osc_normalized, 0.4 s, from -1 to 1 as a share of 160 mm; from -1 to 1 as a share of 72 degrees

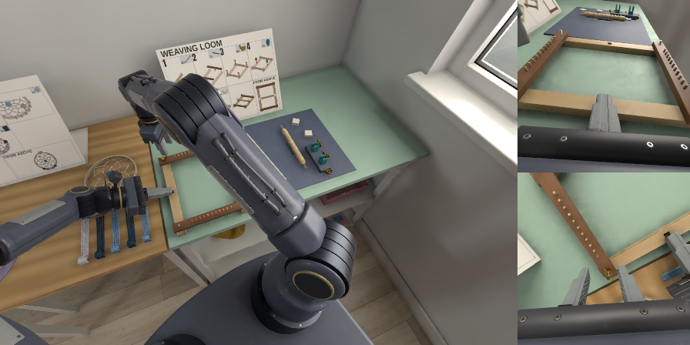R 620 -87 101, 0 0 -100, -76 64 0, 39. L 508 -21 31, -16 -90 -41, -98 18 0, 0. Base. Head -35 56. Camera 29 -40 703, 46 -32 -83, -57 -82 0

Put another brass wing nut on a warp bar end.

[-0.270, -0.540, 0.004, 0.000, -0.002, 0.053, 0.15, 0.000, 0.000, 0.000, 0.000, 0.000, 0.000, 1.00, 0.000, 0.000, 0.000, 0.000, 0.000]
